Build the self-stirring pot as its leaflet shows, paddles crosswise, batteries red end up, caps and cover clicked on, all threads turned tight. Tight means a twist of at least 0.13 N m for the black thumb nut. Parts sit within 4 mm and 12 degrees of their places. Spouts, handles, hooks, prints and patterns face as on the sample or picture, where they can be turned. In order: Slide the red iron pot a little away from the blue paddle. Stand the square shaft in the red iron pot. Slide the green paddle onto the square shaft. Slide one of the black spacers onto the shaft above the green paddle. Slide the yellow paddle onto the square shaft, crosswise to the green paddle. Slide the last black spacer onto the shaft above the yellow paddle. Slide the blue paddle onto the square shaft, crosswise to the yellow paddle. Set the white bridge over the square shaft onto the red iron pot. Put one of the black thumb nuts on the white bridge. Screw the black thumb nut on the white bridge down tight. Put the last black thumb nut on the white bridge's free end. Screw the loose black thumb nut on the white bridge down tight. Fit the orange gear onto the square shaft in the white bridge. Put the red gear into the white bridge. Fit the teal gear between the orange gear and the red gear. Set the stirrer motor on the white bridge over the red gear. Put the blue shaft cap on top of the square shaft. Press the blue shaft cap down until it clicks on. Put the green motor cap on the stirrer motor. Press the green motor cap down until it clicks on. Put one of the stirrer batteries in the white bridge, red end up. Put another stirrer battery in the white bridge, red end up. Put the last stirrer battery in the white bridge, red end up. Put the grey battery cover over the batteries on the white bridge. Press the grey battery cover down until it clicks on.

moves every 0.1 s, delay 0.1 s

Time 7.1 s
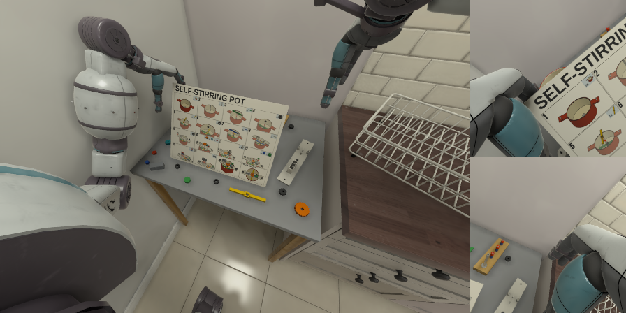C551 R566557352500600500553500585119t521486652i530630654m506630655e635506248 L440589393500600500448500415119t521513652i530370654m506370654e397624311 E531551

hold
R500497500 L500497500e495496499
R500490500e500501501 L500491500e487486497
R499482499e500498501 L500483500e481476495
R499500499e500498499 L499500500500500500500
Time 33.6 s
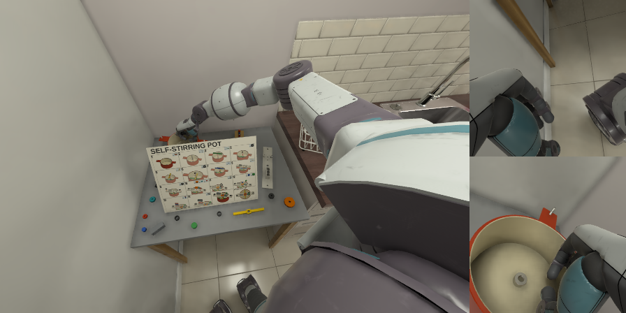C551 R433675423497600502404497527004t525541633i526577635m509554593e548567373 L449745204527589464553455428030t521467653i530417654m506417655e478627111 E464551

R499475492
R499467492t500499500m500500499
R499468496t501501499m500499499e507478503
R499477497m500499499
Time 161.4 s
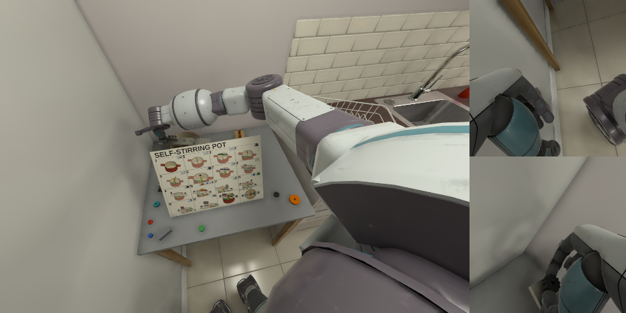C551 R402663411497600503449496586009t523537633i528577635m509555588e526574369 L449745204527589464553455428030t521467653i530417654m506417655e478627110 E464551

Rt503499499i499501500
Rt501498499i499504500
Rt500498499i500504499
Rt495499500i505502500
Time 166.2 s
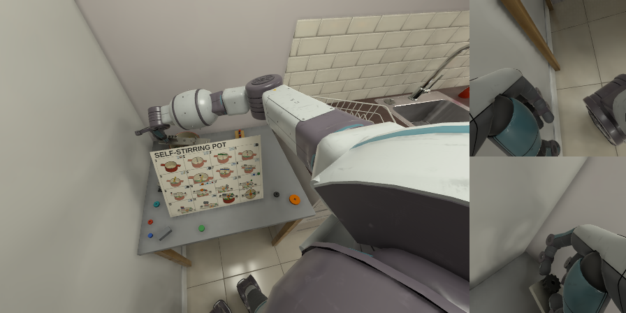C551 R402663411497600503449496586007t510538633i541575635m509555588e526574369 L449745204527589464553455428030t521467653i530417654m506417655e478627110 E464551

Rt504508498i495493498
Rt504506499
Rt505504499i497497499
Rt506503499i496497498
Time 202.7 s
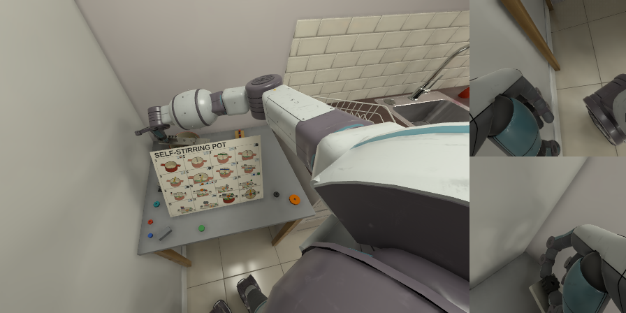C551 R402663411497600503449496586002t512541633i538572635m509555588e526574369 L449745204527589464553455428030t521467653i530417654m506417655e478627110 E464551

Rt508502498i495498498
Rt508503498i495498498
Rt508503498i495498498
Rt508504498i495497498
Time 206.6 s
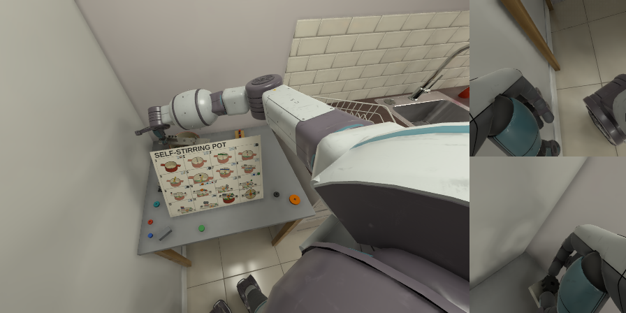C551 R402663411497600503449496586015t525533633i526582635m509554593e526574369 L449745204527589464553455428030t521467653i530417654m506417655e478627110 E464551

Rt500498500i501495500
Ri500498500
Rt500500499i500499499m500500499
Rt500504499i500497498m500500496
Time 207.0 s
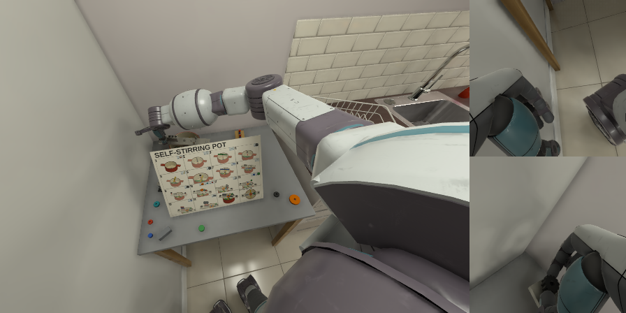C551 R402663411497600503449496586012t524534633i526577636m509554593e526574369 L449745204527589464553455428030t521467653i530417654m506417655e478627110 E464551

hold
Rt500504499i501496498m500500496
Rm500500496
Ri501495499m500500496
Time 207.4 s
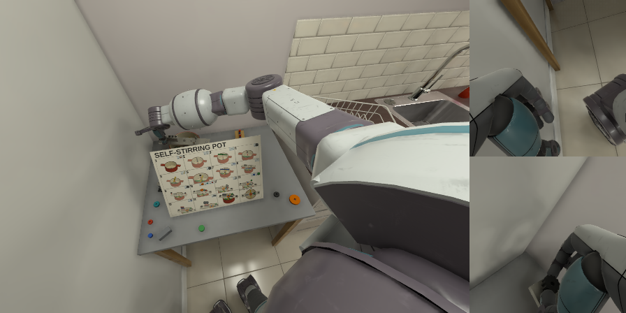C551 R402663411497600503449496586010t524536633i526577635m509554589e526574369 L449745204527589464553455428030t521467653i530417654m506417655e478627110 E464551

Rm500500496
Rm500500496
Rm500500496
hold
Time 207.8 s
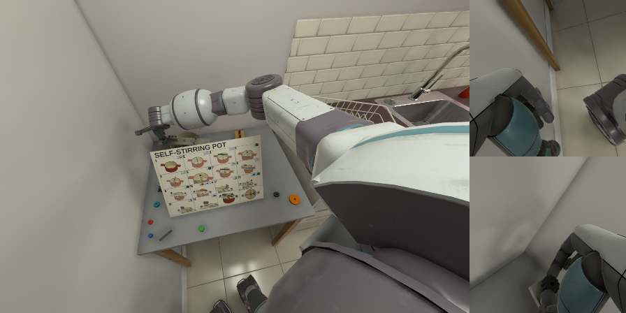C551 R402663411497600503449496586009t524536633i527577636m509554583e526574369 L449745204527589464553455428030t521467653i530417654m506417655e478627110 E464551

Rm500501497
hold
hold
hold
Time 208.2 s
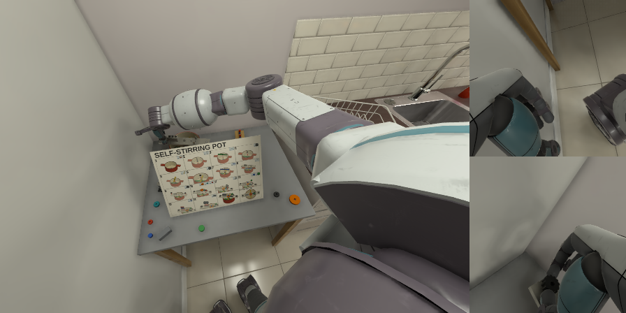C551 R402663411497600503449496586010t524536633i527577636m509555579e526574369 L449745204527589464553455428030t521467653i530417654m506417655e478627110 E464551

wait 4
Ri500498499m500500501
Rt500498500i500504500m500500503
Rt499497500i502505500m500500504
Rt494498500i506502500
Rt489501500i511498500m500500503
Rt486504500i512495500
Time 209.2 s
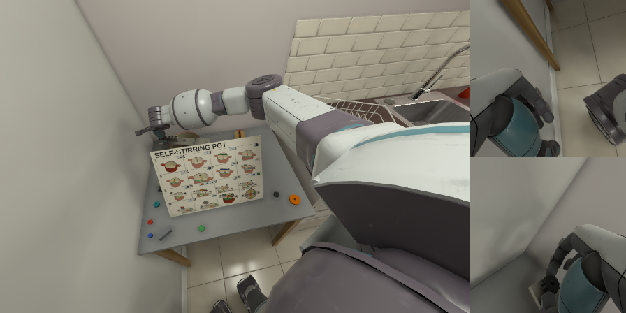C551 R402663411497600503449496586014t520534633i531581636m509555583e526574369 L449745204527589464553455428030t521467653i530417654m506417655e478627110 E464551

Rt490505500i508494500m500500502
Rt496506500i502494500
Rt502507499i498493498m500500501
Rt505508499i496493498m500500501
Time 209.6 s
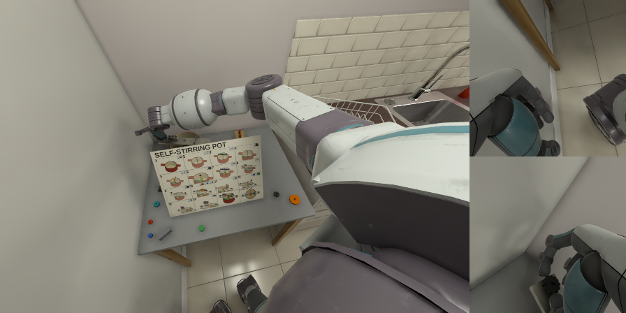C551 R402663411497600503449496586005t510539633i541573636m509555585e526574369 L449745204527589464553455428030t521467653i530417654m506417655e478627110 E464551

Rt505505499m500500501
Ri496497499m500500501
Rt505503498i495497498
Rt507502498i495498498m500500501
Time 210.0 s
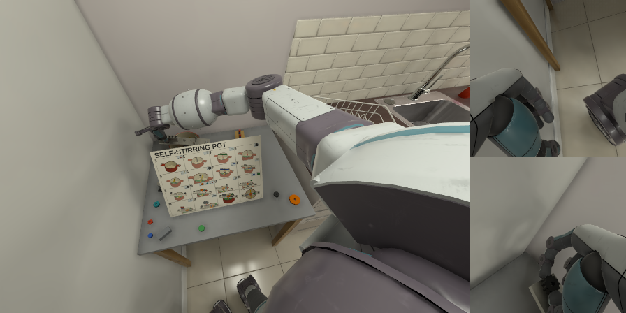C551 R402663411497600503449496586002t512541633i538572636m509555586e526574369 L449745204527589464553455428030t521467653i530417654m506417655e478627110 E464551

Rt508502498i494498498
Rt509503498i494498498
Rt509503498i493497498
Rt509504498
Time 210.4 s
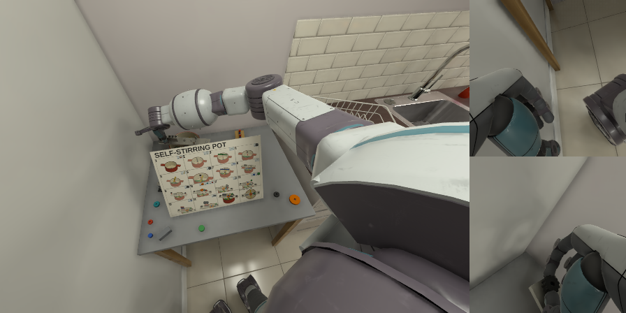C551 R402663411497600503449496586008t519538633i531576636m509555587e526574369 L449745204527589464553455428030t521467653i530417654m506417655e478627110 E464551

hold
Rt504499500i499500500
Rt503498499i499504499
Rt502497499i499504499
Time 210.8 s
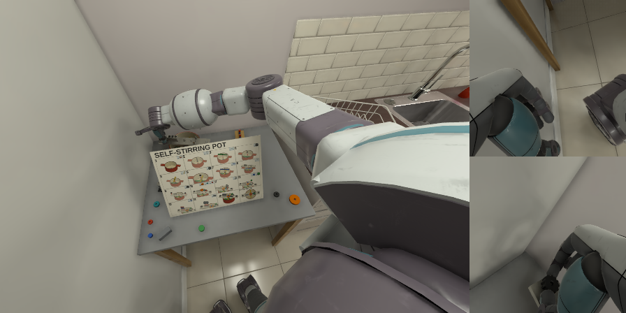C551 R402663411497600503449496586010t525536634i527578636m509555587e526574369 L449745204527589464553455428030t521467653i530417654m506417655e478627110 E464551

Rt497498500i503503500
Rt490500500i509500500
Rt484503500i513496500
Rt486505500i512494500
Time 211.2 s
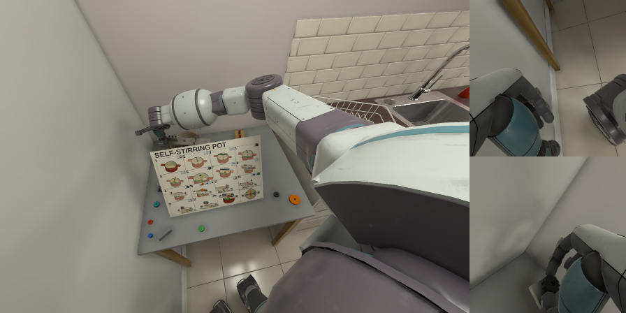C551 R402663411497600503449496586014t519534633i533581636m509555587e526574369 L449745204527589464553455428030t521467653i530417654m506417655e478627110 E464551

Rt493506500i506494500
Rt500506499i500493499
Rt504508499i496492498
Rt505506499i496494498
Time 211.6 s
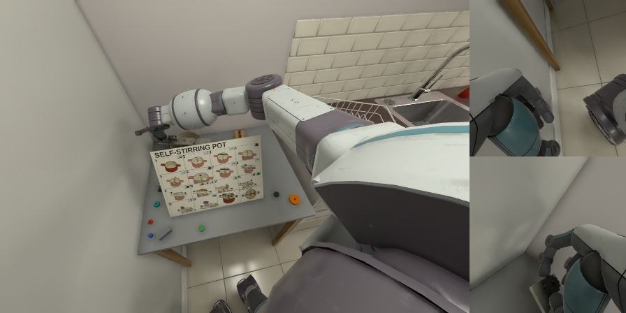C551 R402663411497600503449496586003t510540633i540572635m509555587e526574369 L449745204527589464553455428030t521467653i530417654m506417655e478627110 E464551

Ri496496499
Rt505504499i496497499
Rt506503498i495498498
Rt508502498i494498498
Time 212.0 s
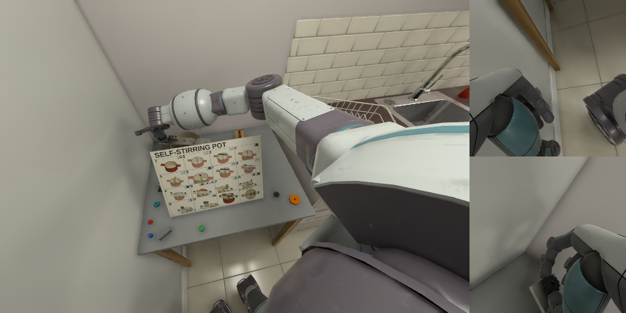C551 R402662411497600503449496586003t512540634i538572636m509555587e526574369 L449745204527589464553455428030t521467653i530417654m506417655e478627111 E464551

Rt509502498i493498498
Rt510503498i494497498
Rt509504498i494496498
Rt508504498
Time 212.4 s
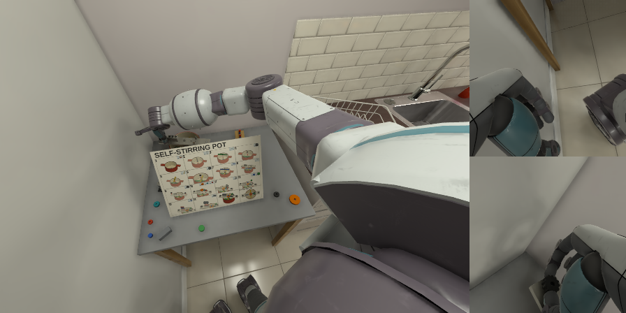C551 R402663411497600503449496586008t520537633i530576636m509555587e526574369 L449745204527589464553455428030t521467653i530417654m506417655e478627110 E464551

Rt505499499i498500499
Rt504499499i499503499
Rt504498499i499505499
Rt500498500i501503500
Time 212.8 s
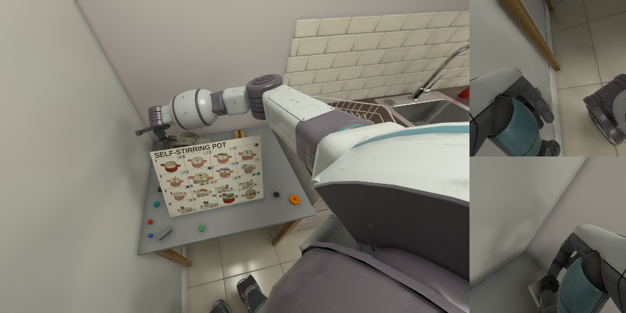C551 R402663411497600503449496586012t525535633i526579636m509555587e526574369 L449745204527589464553455428030t521467653i530417654m506417655e478627110 E464551

Rt493499500i506501500
Rt486501500i512497500
Rt485504500i514494500
Rt490505500i508494500
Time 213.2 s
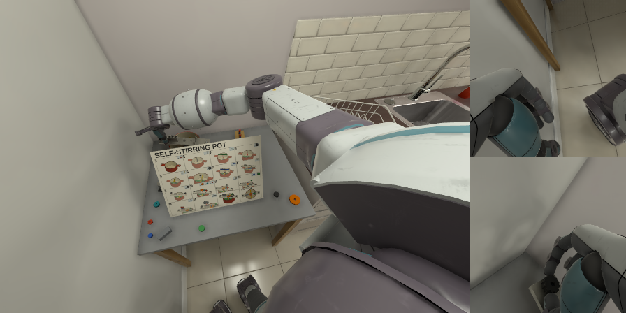C551 R402663411497600503449496586012t515534633i536579636m509555587e526574369 L449745204527589464553455428030t521467653i530417654m506417655e478627110 E464551

Rt498506500i502494500
Rt503508499i497493498
Rt504508499i495492498
Rt504505499i496495499
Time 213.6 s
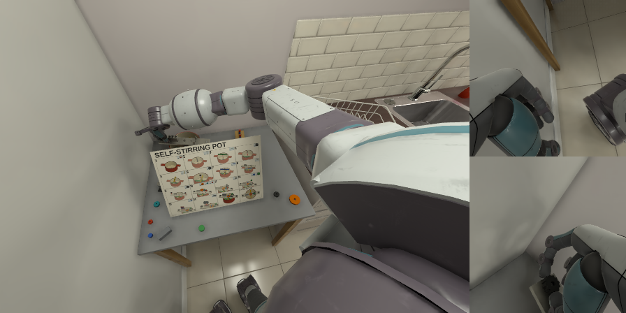C551 R402663411497600503449496586002t511541633i539571635m509555587e526574369 L449745204527589464553455428030t521467653i530417654m506417655e478627110 E464551

Rt505504499i497497499
Rt506503498i496498498
Rt507503498i495498498
Rt509502498i494498498
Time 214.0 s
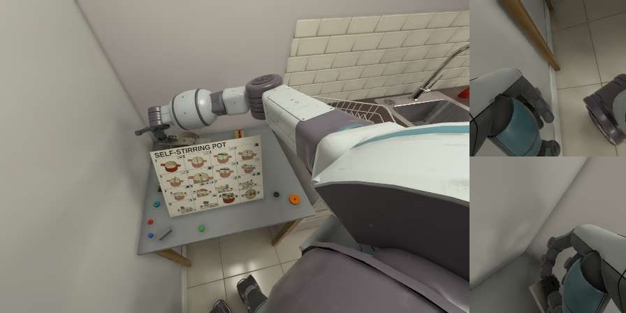C551 R402663411497600503449496586004t513540633i537572636m509555587e526574369 L449745204527589464553455428030t521467653i530417654m506417655e478627110 E464551

Rt510502498i493498498
Rt510503498i494497498
Rt509504499i495496498
hold
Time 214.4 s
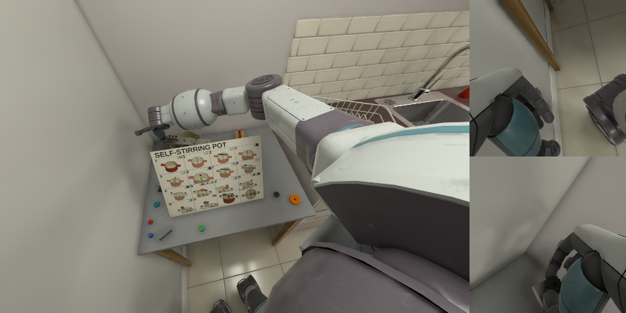C551 R401663411497600503449496586007t522538633i529576636m509555587e526574369 L449745204527589464553455428030t521467653i530417654m506417655e478627110 E464551

Rt502502499i499497498
Rt501498499i500502499
Rt501495500i499505500
Rt501495500i499505500
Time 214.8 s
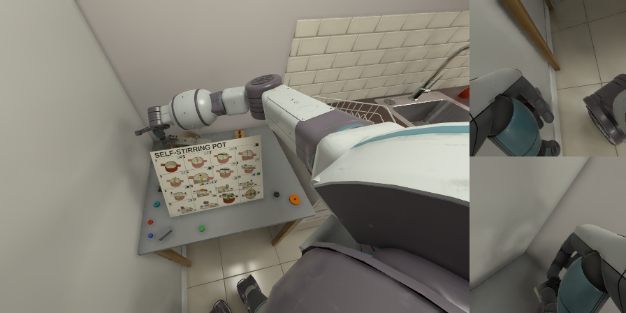C551 R402663411497600503449496586008t526538632i526577635m509555587e526574369 L449745204527589464553455428030t521467653i530417654m506417655e478627110 E464551

Rt500496501
Rt499498501i501501500
Rt498500500
Rt501500500i499500500
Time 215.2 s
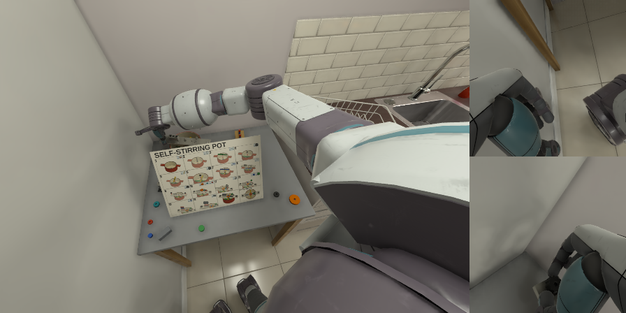C551 R402663411497600503449496586015t526533633i526581636m509555587e526574369 L449745204527589464553455428030t521467653i530417654m506417655e478627110 E464551

Rt500499500i499501500m500500502
Rt499499500i499502499m500499506
hold
hold
R502500502
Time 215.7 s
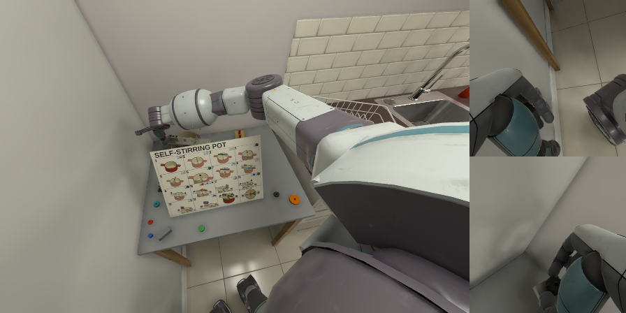C551 R402663411497600503449496586015t525533633i526583635m509554592e526574369 L449745204527589464553455428030t521467653i530417654m506417655e478627110 E464551

R503500503
R504500504
R503500503e502496501
hold
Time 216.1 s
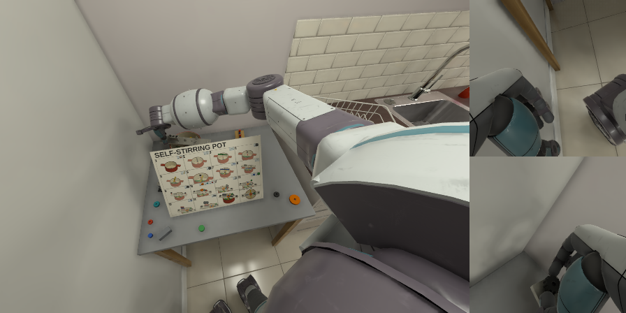C551 R403663412497600503449496586016t525533633i526583635m509554593e527574369 L449745204527589464553455428030t521467653i530417654m506417655e478627110 E464551

hold
hold
Rt499502500i500498500
Rt500505500i501496500
